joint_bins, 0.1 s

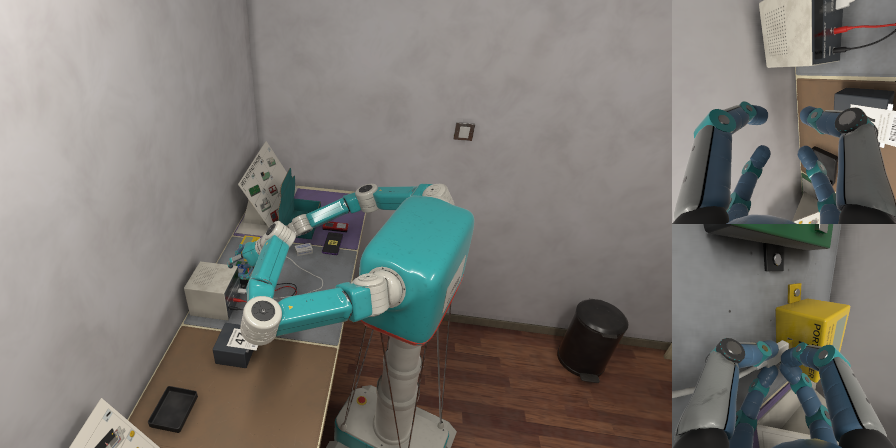R joints 67 25 -78 58 37 -32 99, 689 -90 44, 72 26 -65, 67 -50 54, 7, tips 0 -16 122, 6 0 118, 0 4 117, -17 0 122. L joints 73 76 -51 130 61 -90 126, 484 302 322, 68 14 -72, -35 -81 -48, 43, tips 0 29 123, 28 0 123, 0 -28 123, -28 0 123. Torso joints 523. Base. Camera -324 1164 1319, 38 -71 -59, -87 -49 2

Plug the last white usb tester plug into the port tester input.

128 127 128 126 129 129 127 0 128 128 128 128 128 128 128 128 128 128 128 128 128 128 128 128 128 128 128 87 128 128 128 128 128 128 128 128 128 128 128 128 128 128 128 128
